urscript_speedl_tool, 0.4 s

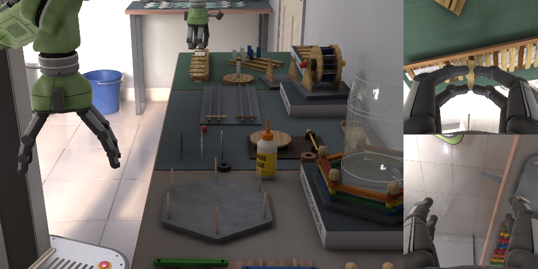R -222 373 793, 0 100 0, 99 0 11, 126, tips 18 -74 147, 18 74 147, -18 74 147, -18 -74 147. L -16 448 1853, 0 100 -1, -24 -1 -97, 6, tips 19 11 130, 18 -10 130, -18 -11 130, -18 11 130. Base. Camera 503, 0 39 92, 100 1 0

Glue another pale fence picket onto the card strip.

speedl(in_tool([0.001, 0.000, -0.001, 0.00, 0.00, 0.00]), a=5) # right
rq_move(0) # right
set_thumb([0.000, 0.000, 0.000]) # right
set_index([0.000, 0.000, 0.000]) # right
set_middle([0.000, 0.000, 0.000]) # right
set_ring([0.000, 0.000, 0.000]) # right
speedl(in_tool([-0.047, -0.158, 0.029, 0.00, -0.01, -0.44]), a=5) # left
rq_move(255) # left
set_thumb([0.000, 0.000, 0.000]) # left
set_index([0.000, 0.000, 0.000]) # left
set_middle([0.000, 0.000, 0.000]) # left
set_ring([0.000, 0.000, 0.000]) # left
set_base([0.000, 0.000, 0.000])
